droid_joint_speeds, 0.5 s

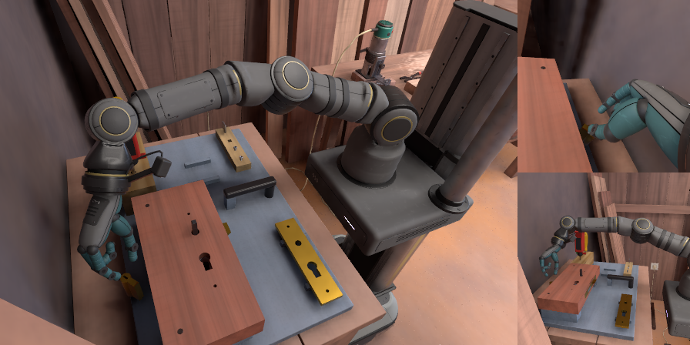R joints 19 68 59 39 -19 64 -27, 647 124 961, -21 26 -94, 77 63 0, 13, tips 12 22 104, 13 57 106, 5 36 63. Torso joints 512. Base. Camera 590 432 1420, -33 -64 -69, -92 40 7

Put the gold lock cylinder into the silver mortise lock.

[0.00, 0.11, 0.00, -0.03, 0.03, -0.02, -0.05, 0.85, 0.000, 0.000, 0.000, 0.000, 0.000, 0.000, 0.000, 0.000, 0.000, 0.000, 0.000, 0.000, 0.000]
